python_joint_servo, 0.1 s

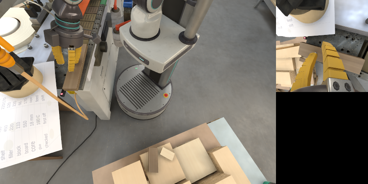R joints 2 16 136 3 12, 447 -13 649, 43 -2 -91, -23 -97 -9, 31. Torso joints 463. Camera 469 378 1039, -32 -31 -90, -74 68 3
arm.servo_j([0.035, 0.286, 2.366, 0.051, 0.217])
arm.gripper.move(0.031)
torso.move(0.463)

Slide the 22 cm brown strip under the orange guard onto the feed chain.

arm.servo_j([0.023, 0.281, 2.387, 0.035, 0.231])
arm.gripper.move(0.030)
